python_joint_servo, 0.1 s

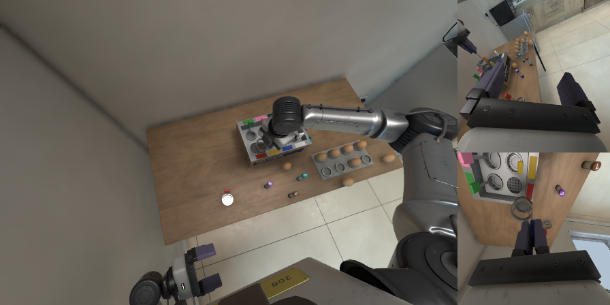R joints 50 57 -69 124 65 -90 -42, 394 -252 313, 0 0 -100, -97 -26 0, 8. L joints -45 3 -2 139 81 -92 60, 111 65 311, -8 -98 -18, -82 16 -54, 94. Torso joints 559. Base. Camera 211 -20 901, 32 -12 -94, -36 -93 0
right.servo_j([0.872, 0.990, -1.208, 2.171, 1.134, -1.575, -0.727])
right.gripper.move(0.008)
left.servo_j([-0.783, 0.052, -0.029, 2.427, 1.411, -1.603, 1.054])
left.gripper.move(0.094)
torso.move(0.559)
base.move(0.000, 0.000, 0.000)

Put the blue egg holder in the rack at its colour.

right.servo_j([0.852, 1.094, -1.155, 2.107, 1.182, -1.528, -0.675])
right.gripper.move(0.000)
